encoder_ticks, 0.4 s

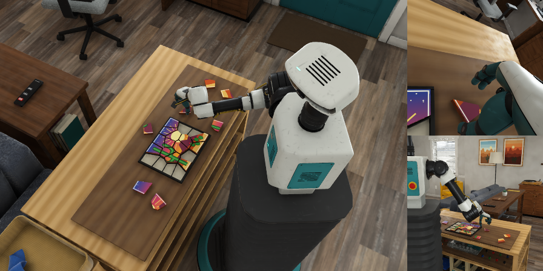R joints -16 34 96 -5 -66 78, 334 -507 75, 3 -3 -100, 46 -88 4, 67, tips 15 6 124, 23 88 125, 6 87 125, -10 40 66, -21 39 60. Torso joints 449. Base. Camera 299 522 1428, -3 -54 -84, -100 4 2
1866,2438,3144,1986,1296,2937,67,15,6,124,23,88,125,6,87,125,-10,40,66,-21,39,60,449,0,0,2048

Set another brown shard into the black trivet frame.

1881,2421,3097,1964,1260,3014,67,15,6,124,23,88,125,6,87,125,-10,41,66,-21,39,60,449,0,0,2048
